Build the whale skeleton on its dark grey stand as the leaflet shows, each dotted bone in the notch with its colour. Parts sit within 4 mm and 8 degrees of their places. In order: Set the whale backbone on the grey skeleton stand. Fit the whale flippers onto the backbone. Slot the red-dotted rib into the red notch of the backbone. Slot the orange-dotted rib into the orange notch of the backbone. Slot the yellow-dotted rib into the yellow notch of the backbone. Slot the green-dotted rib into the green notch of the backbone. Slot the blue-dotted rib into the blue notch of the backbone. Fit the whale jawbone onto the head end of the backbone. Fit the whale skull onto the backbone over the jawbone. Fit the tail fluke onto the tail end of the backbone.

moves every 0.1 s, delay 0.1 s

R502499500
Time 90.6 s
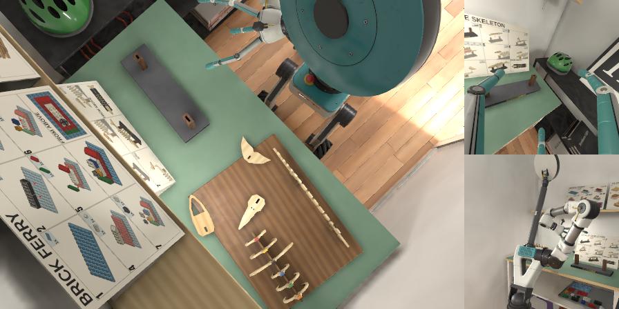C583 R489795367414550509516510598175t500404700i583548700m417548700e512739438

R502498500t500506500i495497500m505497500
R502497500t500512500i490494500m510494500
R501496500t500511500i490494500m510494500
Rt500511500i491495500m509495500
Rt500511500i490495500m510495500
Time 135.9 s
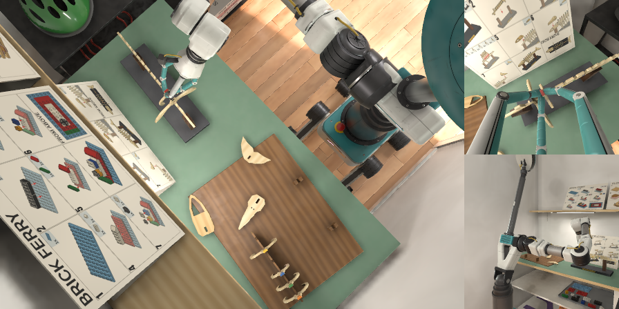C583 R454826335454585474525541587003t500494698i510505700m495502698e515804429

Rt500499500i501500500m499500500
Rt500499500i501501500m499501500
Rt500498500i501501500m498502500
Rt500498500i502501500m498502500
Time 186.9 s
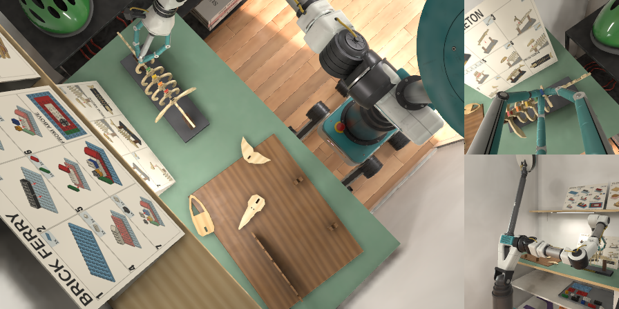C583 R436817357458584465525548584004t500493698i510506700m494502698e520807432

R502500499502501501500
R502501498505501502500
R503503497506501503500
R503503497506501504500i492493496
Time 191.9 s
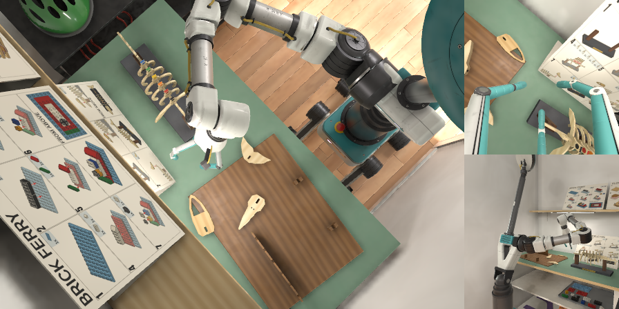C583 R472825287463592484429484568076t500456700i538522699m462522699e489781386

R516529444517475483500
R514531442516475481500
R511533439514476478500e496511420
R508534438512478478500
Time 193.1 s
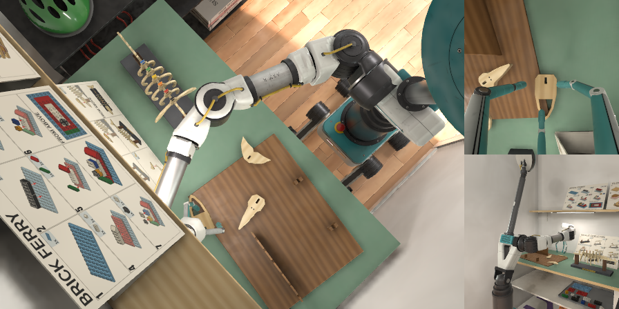C583 R477852240517598512402515512076t500456700i538522699m462522699e490790318

hold
hold
hold
R502504500499500500500
R501511500
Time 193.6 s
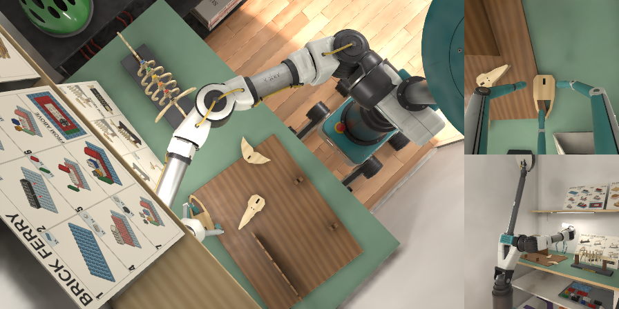C583 R477852240516598512402515512076t500456700i538522699m462522699e490790317

R501516500
R501517500
R502514500
R502511500t500503500i498499500m502499500
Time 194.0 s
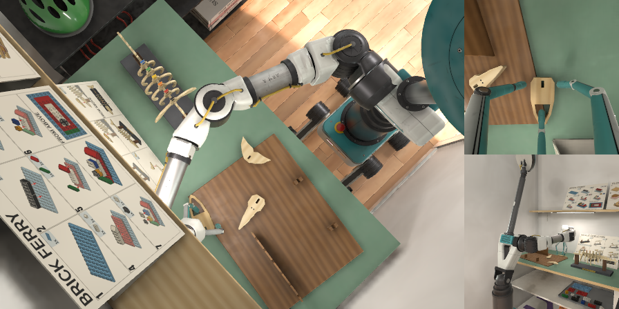C583 R477858239516598511402515511076t500456700i538522699m462522699e489792318

R501507500t500508500i493496500m507496500
R502504500t500512500i490494500m510494500
Rt500511500i490494500m510494500
Rt500502499i496498499m503498499
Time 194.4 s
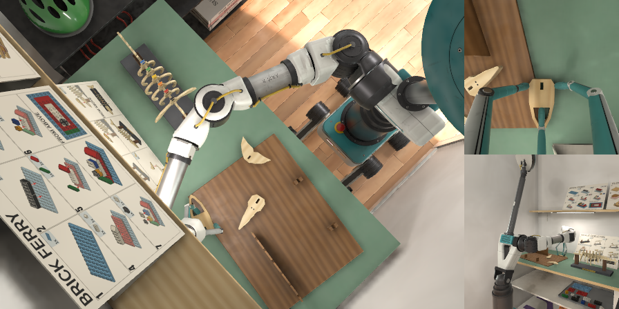C583 R477860239516598511402515511063t500463700i533519700m467519700e489794318

R501501500t500505498i491494498m508495498
Rt500507498i489493498m509494498
Ri490494498m508496498
Rm507497499
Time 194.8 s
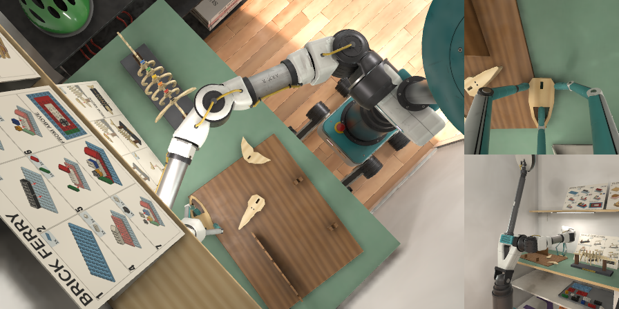C583 R477861239516598511402515511061t500463699i532519699m469518699e489794318

Ri491493499
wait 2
R502492501
R504485503500501500500
R508481511500504501500
R513482520499508503500t500510499i491492498m507495499
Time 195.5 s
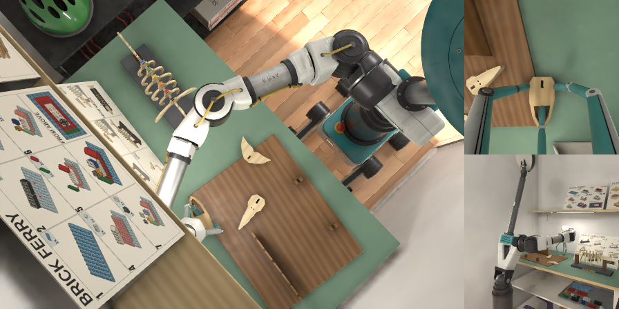C583 R477858240516598511402515512056t500465699i530518699m473517699e489793318

R516482530498516508500i490490498m506496499
R517480536495522512500
R516478539493527514500e488485561
R513477538491530514500e492484561
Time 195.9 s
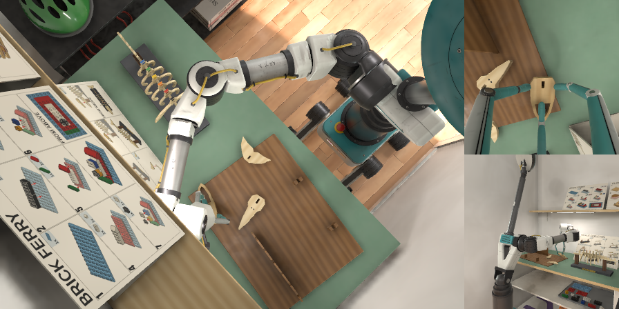C583 R481852249507600505405505531049t500467699i531520700m480512697e485790332

R509478536490531513500
R507479534489532512500
R505480532488532510500
R503480530487532508500
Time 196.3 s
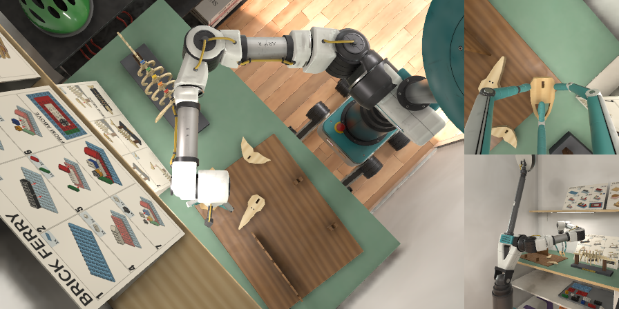C583 R483845261490599492423497563049t500467699i531520700m480512697e483784352

R501481529487533506500
R500481527487533504500
R499482526488533502500
R498482525488533500500i490488497
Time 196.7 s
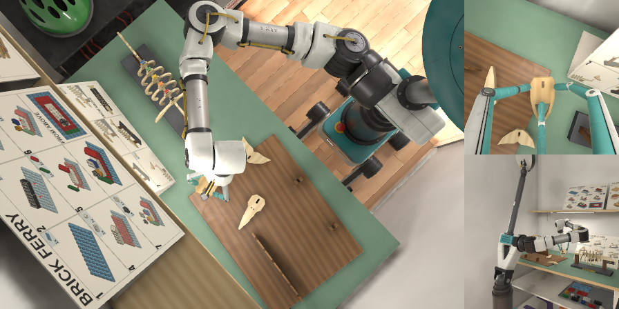C583 R482838271478596483453505588049t500467699i531520700m480512697e484783368

R497483524488534498500
R496482524488534497500e507498529
R495482524489534496500e507498527
R494482523490534494500
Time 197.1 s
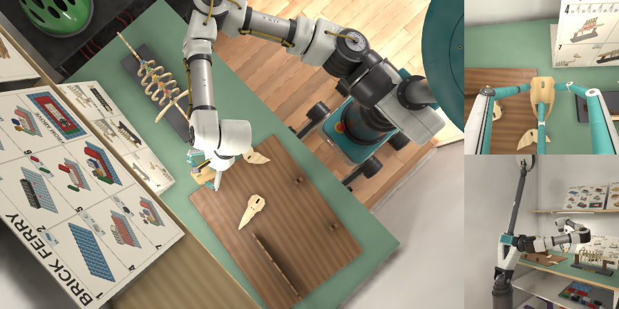C583 R481833279472594479491519598049t500467699i531520700m480512697e486783378

R493482523491534492500
R492482524492534491500
R492482524493533490500
R490482525495533489500
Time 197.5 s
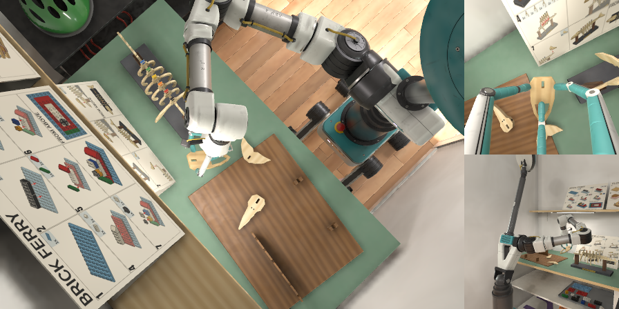C583 R478827287472594480533529590049t500467699i531520700m480512697e488782386

R489482525496533488500
R488482526498533487500
R487482528500533486500e503499508
R486483530503533486500e502496504
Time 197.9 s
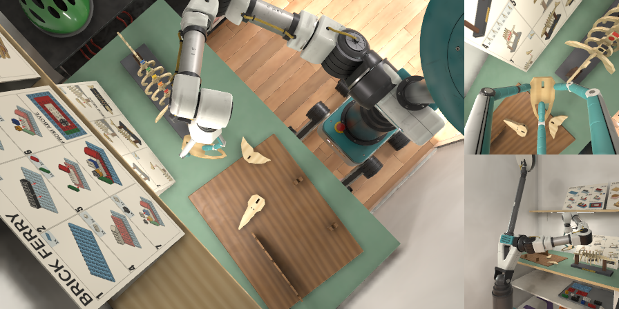C583 R474821297480597485569525568049t500467699i531520700m480512697e490783390

R484485534505533486500e502497504
R483488536506532486500e502499505
R484495537506530488500
R487502536506526490500
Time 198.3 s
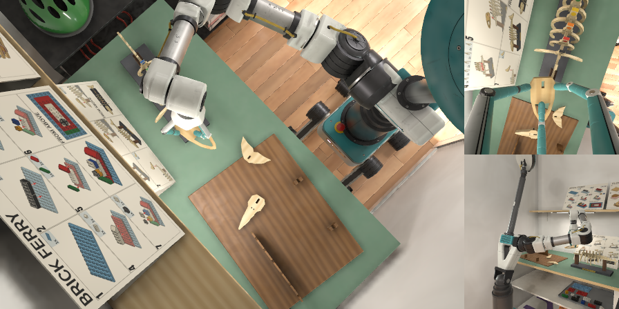C583 R469817309493600495593508536049t500467699i531519700m480512697e491782391

R492510528504519494500
R496515519502511497500
R499512509501505499500
R501506503
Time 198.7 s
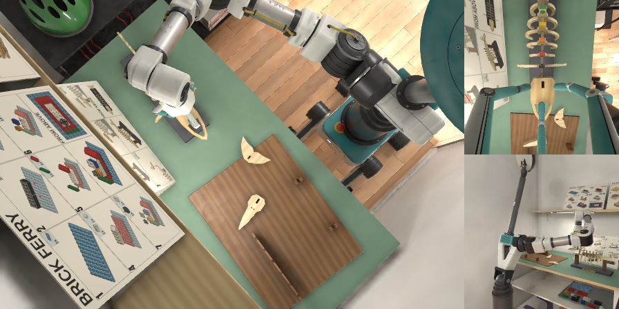C583 R466821319500600500599500516049t500467699i531519700m480512697e492784395

hold
hold
R501498500500500501500
hold
hold
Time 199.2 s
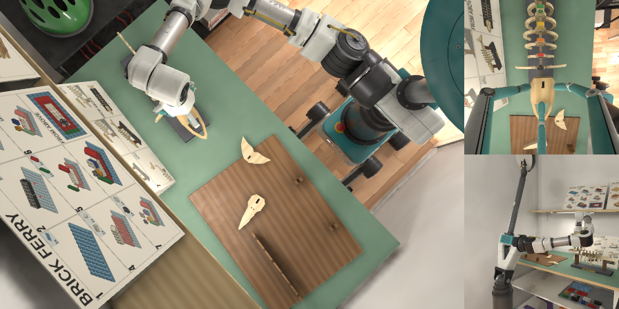C583 R466822319501600500599499515049t500467699i531519700m480512697e492785396

R500496500497500496500
R498493499495500493500
R497491499493500490500
R497491499493499490500
